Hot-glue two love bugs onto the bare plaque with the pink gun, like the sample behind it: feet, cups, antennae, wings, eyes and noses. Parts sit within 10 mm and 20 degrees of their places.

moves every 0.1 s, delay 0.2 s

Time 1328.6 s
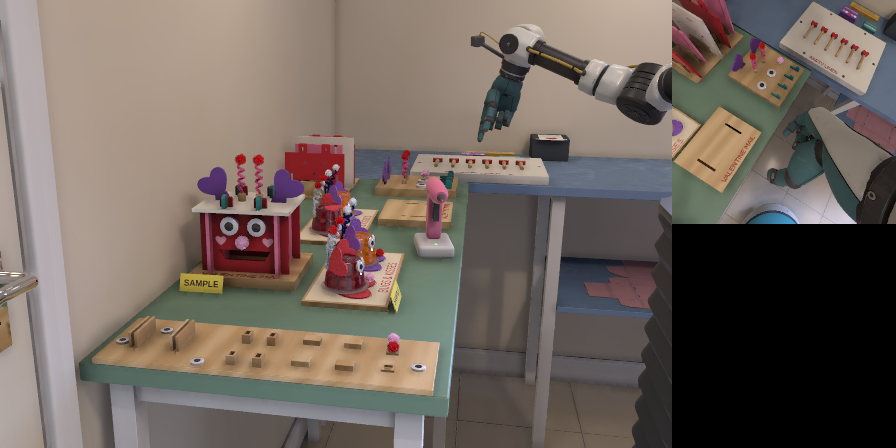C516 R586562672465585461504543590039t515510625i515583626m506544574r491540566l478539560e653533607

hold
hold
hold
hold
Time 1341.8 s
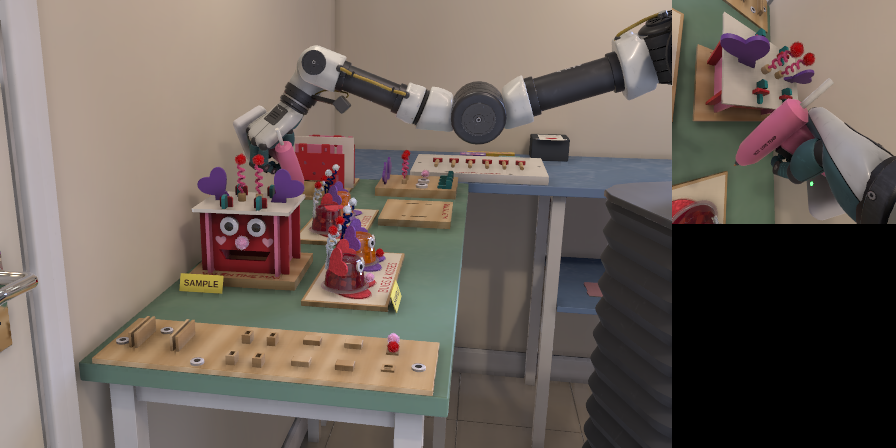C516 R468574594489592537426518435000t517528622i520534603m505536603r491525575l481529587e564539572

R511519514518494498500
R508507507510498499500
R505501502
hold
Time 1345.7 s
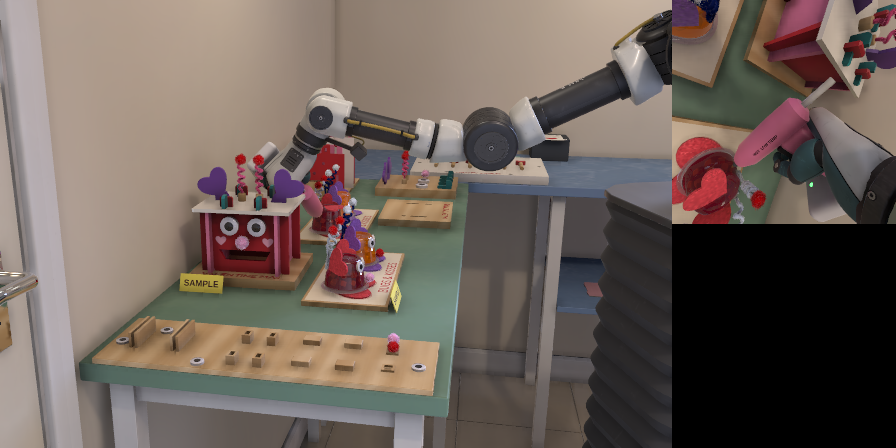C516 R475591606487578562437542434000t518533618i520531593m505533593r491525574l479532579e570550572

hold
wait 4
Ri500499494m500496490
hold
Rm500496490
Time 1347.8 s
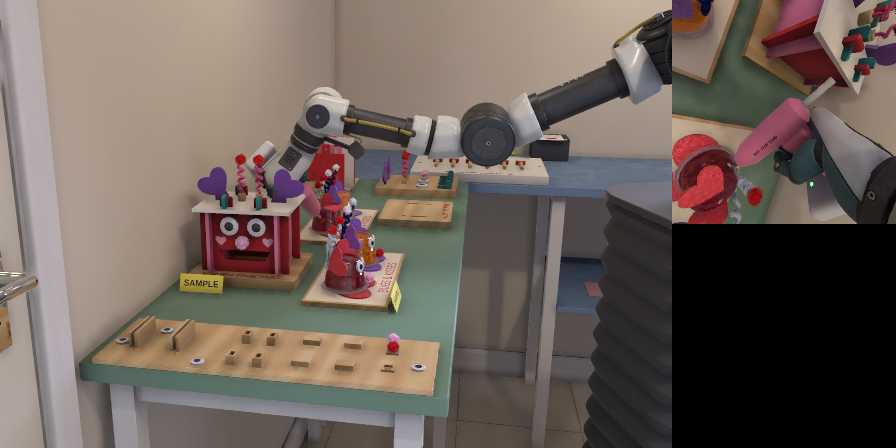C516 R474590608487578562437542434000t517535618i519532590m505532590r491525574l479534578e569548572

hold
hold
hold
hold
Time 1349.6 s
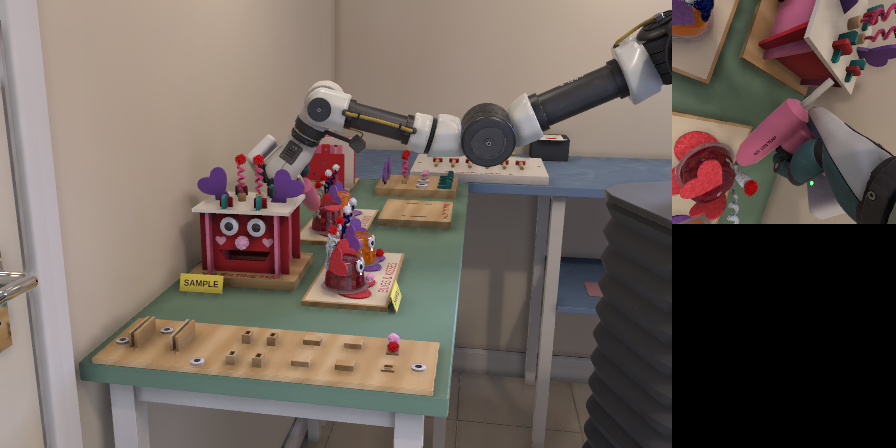C516 R475587607487578562437542434000t517532619i520532600m505534602r491525575l479534578e569549573

R520454461499480495500
R531449464506468493500
R541458475517459493500
R550472492530454494500
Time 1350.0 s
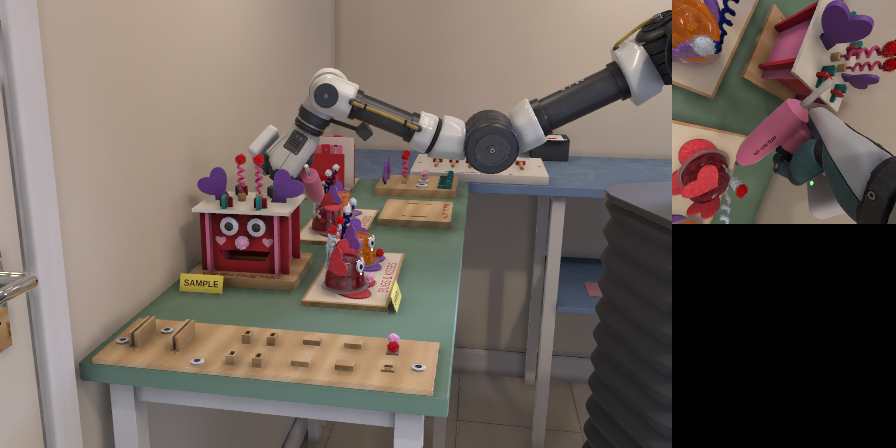C516 R479576596479578559451543425000t517532619i520532599m505534602r491525575l479534578e571553570

R556482509541454495500
R562491524549458493500
R568497537554463490500
R569501545554468485500
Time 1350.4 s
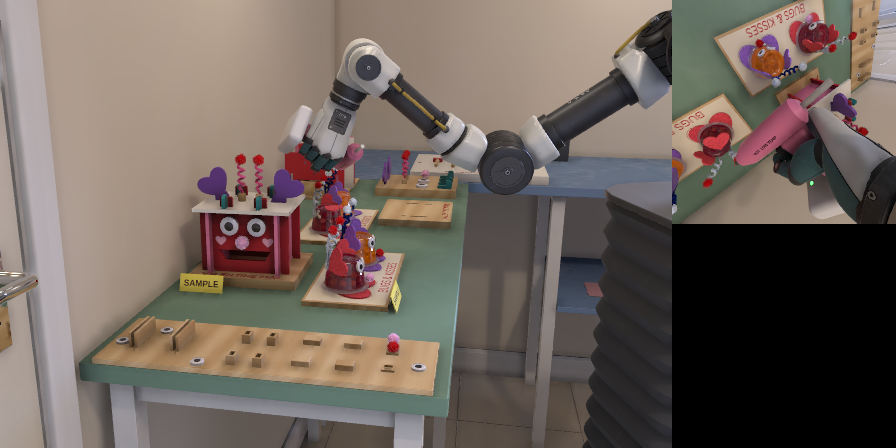C516 R496565595447554565497576435000t517532619i520532600m505534602r491525575l479534578e583568571

R567504550552474481500
R560506553550479479500
R553510557549483477500
R546513561548486474500
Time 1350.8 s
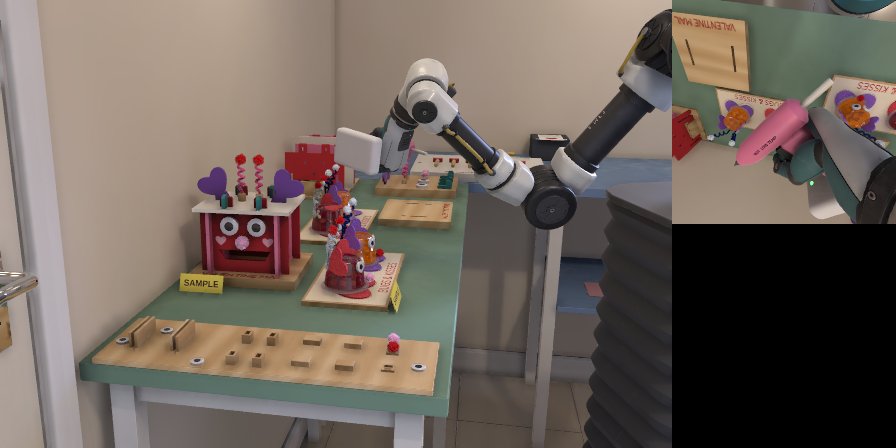C516 R520565612426521565528596502000t517532619i520532600m505534602r491525575l479534578e609582583

R539518568550487472500
R532523576554486471500
R524528578555483471500
R516531573552480471500
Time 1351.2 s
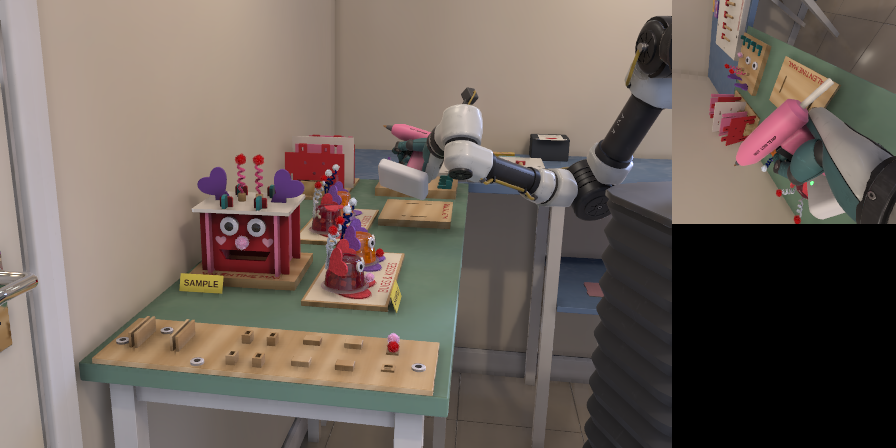C516 R536571636418506557549560563000t517532619i520532600m505534602r491525575l479534578e637573610

R510528552539484477500
R505523527521491487500
R501513506
hold
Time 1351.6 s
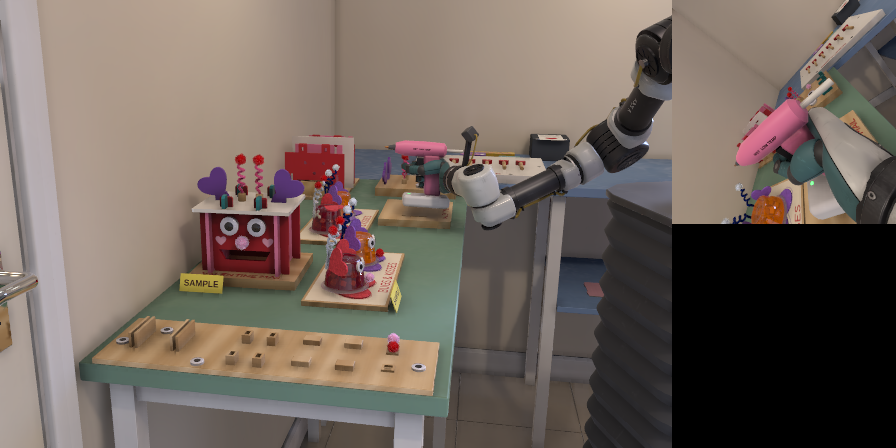C516 R541581659409504542542500591000t517532619i520532600m505534602r491525575l479534578e647559622

R500501498
hold
hold
Rt500503499i500501502r500500497l501500499
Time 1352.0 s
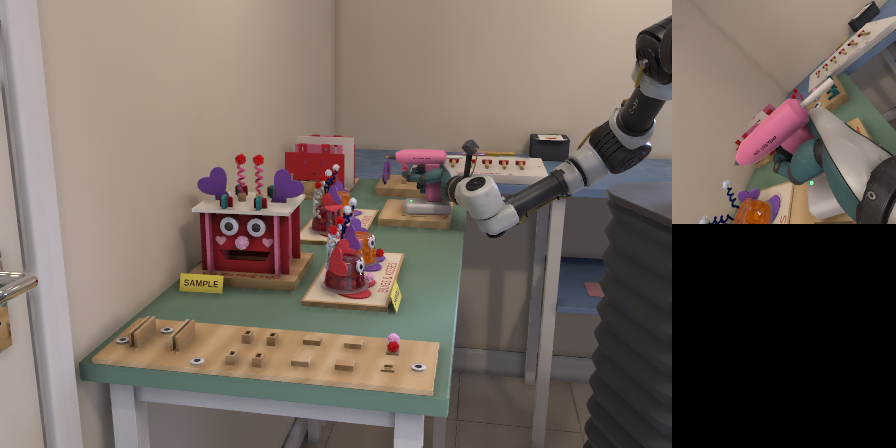C516 R541585660408504540539493592000t517532619i520532600m505534602r491525575l479534578e647561621

Rt500501500i500500501r500500499l500500499
Rt500499500i500501500m500501500r500501501l500501500
Rt500497501i500503502m500503501r499503501l499502501
Rt500494501i501507505m500507504r499504504l499504504
Rt500476505i502533522m499533517r497534534l499523527
R504499498t498471505i501538523m499538519r496563542l496559526
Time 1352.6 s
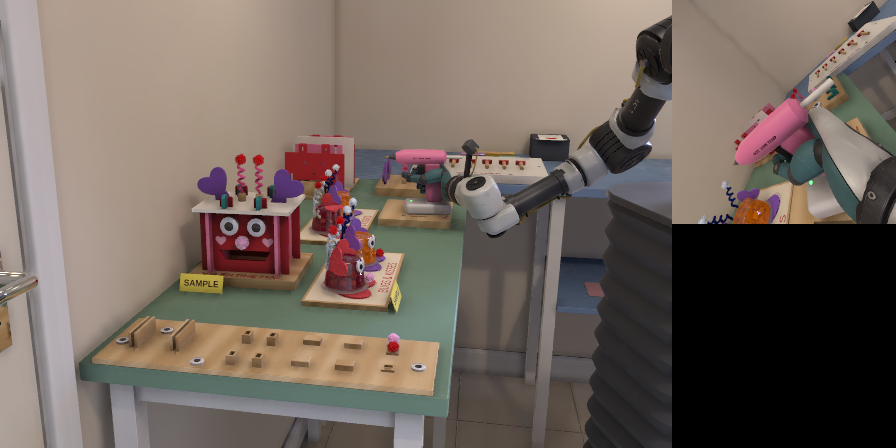C516 R541585660408505540539493592000t517529620i520535601m505537603r491528578l477536581e647561621

R521496490t498478503i501540516m499534515r497551531l496549518
R539492482t498492500i500528505m500526507r499530509l498525502
R552490476i500518501m500517503r500510502l499507499
R549490478i500510500m500511501r500507501l499503500
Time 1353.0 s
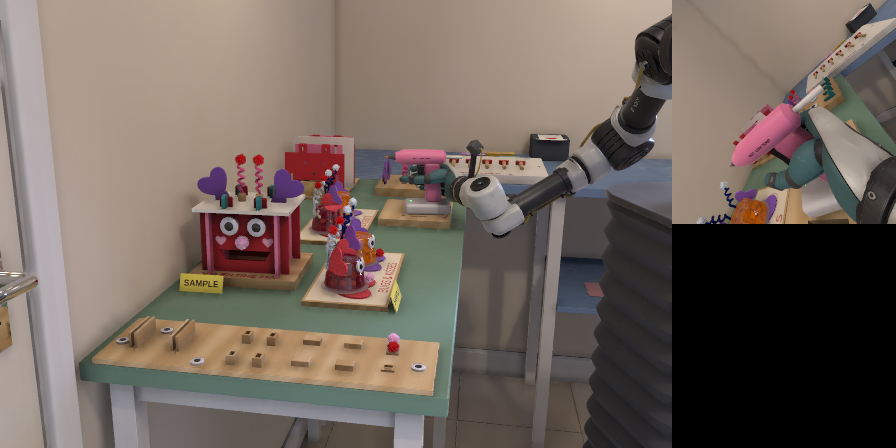C516 R546585658409505540540494592060t516502625i521577625m504577623r487583620l474588609e649559622

R531493485t500499500m500505500r500505501l499505499
R512496493i500502500
Rr500502500
Rm500501500
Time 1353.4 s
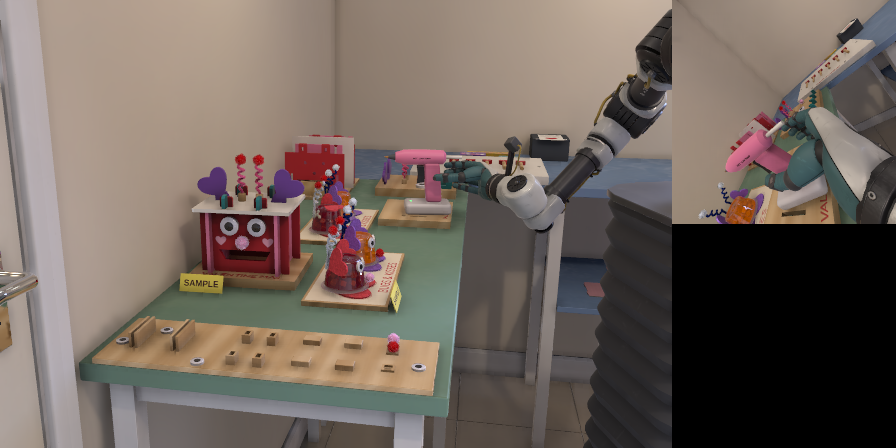C516 R562582651408505540539493592075t515502624i521591625m504591625r487591622l473592608e656543630

R499498499l499502499
Rt500499500i499502500m500499500
Rt500496500i498505500m500486497r500491499l499500500
Rt500492500i496509500m500464481r501470490l502480502
Rt500489499i495511499m501459463r502453468l506455488
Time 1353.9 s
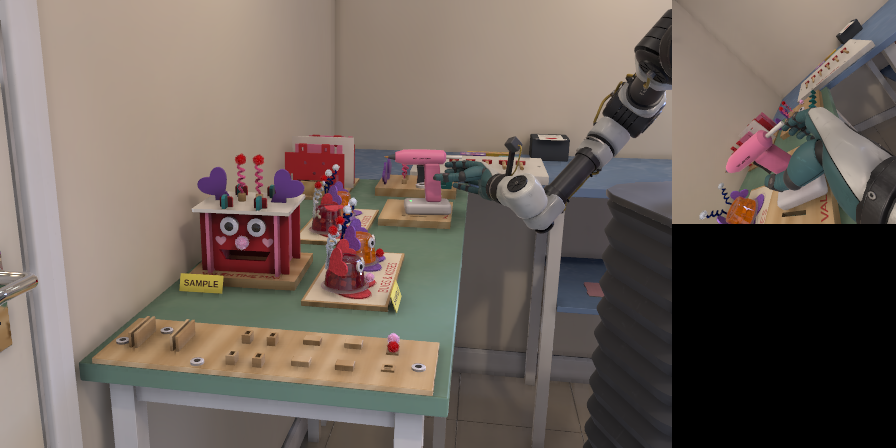C516 R562582652408505540540494592076t515501624i521592626m504592625r487593621l473591609e656543630

Rt500491498i496508498m502470460r503460454l507450461
Rm502487471r501480458l503472454
Rm501496486r501496477l500496468
Rt500499500m500499494r500500492l500502488
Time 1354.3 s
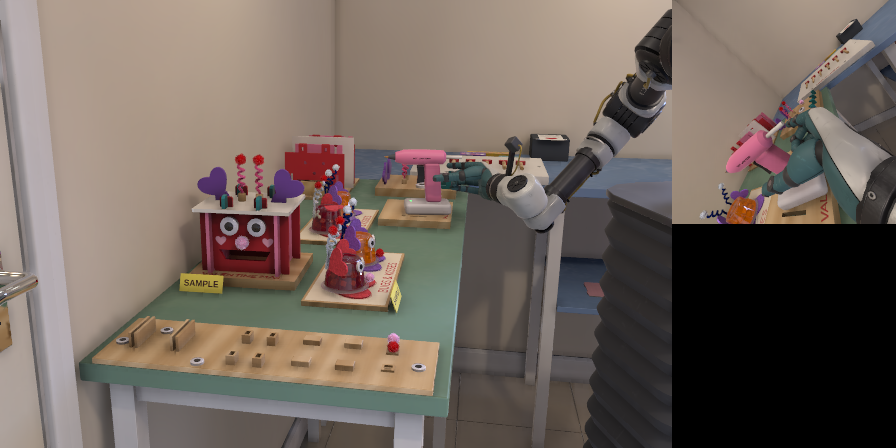C516 R562582652408505540540494592071t515490624i516604624m505548590r489544590l478544594e656543630

Rm500500497r501500498
R500499496497501500500t500511502i500494502r500500499l500500497
R502501480483508504500t500517502i500488502
R502504462466515509500i500488502
